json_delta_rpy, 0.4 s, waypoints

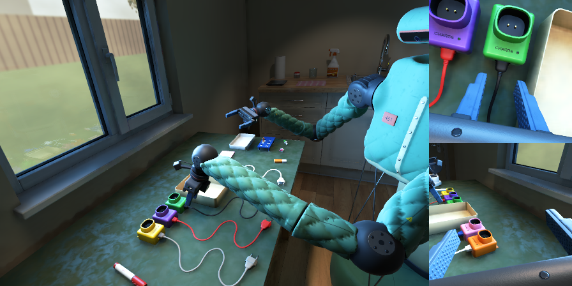R 652 -491 203, 94 34 -7, 34 -89 31, 110. L 958 -83 63, 31 -25 -92, -62 -79 0, 36. Camera 979 651 603, -16 -90 -40, -97 22 -9

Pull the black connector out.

{"right": {"position": {"x": 0.1, "y": 0.2, "z": 0.1}, "rotation": {"roll": -0.1, "pitch": -0.1, "yaw": 0.0}}, "left": {"position": {"x": 17.1, "y": -12.8, "z": -43.9}, "rotation": {"roll": 0.0, "pitch": -0.1, "yaw": 0.1}}}
